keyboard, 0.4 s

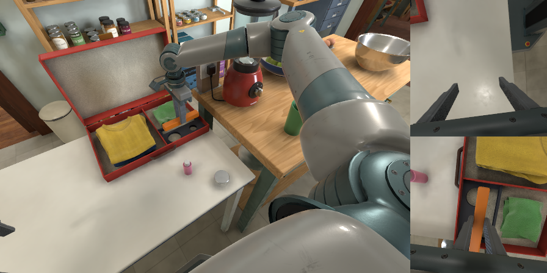R -100 540 562, 0 100 -1, -56 1 83, 25. L -449 488 68, 0 100 0, 56 0 -83, 100. Base. Camera 630, 0 76 65, 100 0 0

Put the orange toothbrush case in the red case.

R> a12 f15 w18 x6
